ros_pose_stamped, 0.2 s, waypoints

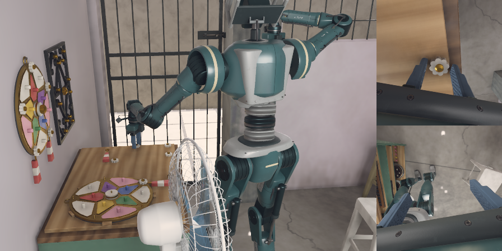R 285 -304 455, 0 0 -100, 0 -100 0, 110. L 525 352 29, 1 0 -100, 72 -69 0, 44. Base. Camera -1118 867 753, 84 -42 -34, -45 -89 -1
right_pose: {position: {x: 0.2847, y: -0.3038, z: 0.4550}, orientation: {x: 1.000, y: -0.001, z: 0.000, w: 0.000}}
right_gripper: {position: 0.1100}
left_pose: {position: {x: 0.5246, y: 0.3516, z: 0.0292}, orientation: {x: 0.920, y: 0.392, z: 0.003, w: 0.000}}
left_gripper: {position: 0.0439}
base: {forward: 0.0000, left: 0.0000, turn_left: 0.000}

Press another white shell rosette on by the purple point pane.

right_pose: {position: {x: 0.2843, y: -0.3041, z: 0.4551}, orientation: {x: 1.000, y: -0.001, z: 0.000, w: 0.000}}
left_pose: {position: {x: 0.5245, y: 0.3518, z: 0.0296}, orientation: {x: 0.919, y: 0.394, z: 0.003, w: 0.000}}
left_gripper: {position: 0.0000}
base: {forward: 0.0004, left: -0.0002, turn_left: 0.000}
